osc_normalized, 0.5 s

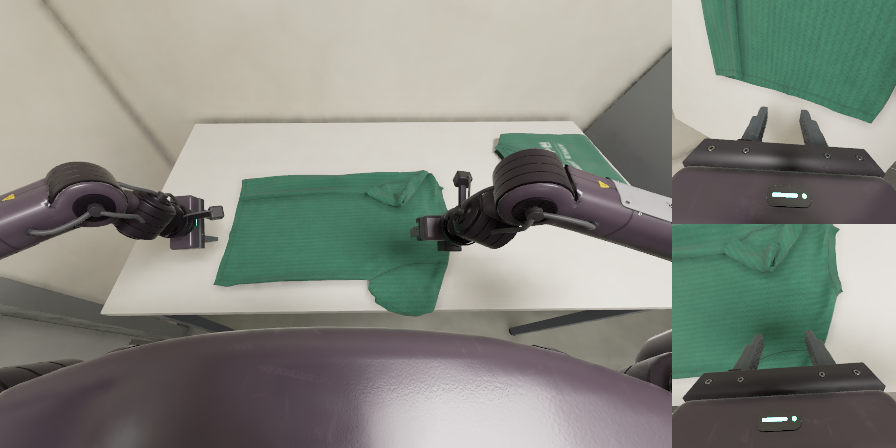R 394 -221 121, 43 0 -90, 0 -100 0, 60. L 423 318 93, 43 0 -90, -90 -8 -42, 46. Base. Head 0 58. Camera 118 1 600, 53 0 -85, 0 -100 0

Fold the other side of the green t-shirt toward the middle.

[0.020, 0.001, -0.008, 0.000, 0.006, 0.000, -0.09, 0.019, 0.001, -0.009, 0.000, 0.005, 0.000, 0.16, -0.207, 0.017, 0.000, 0.000, 0.000]
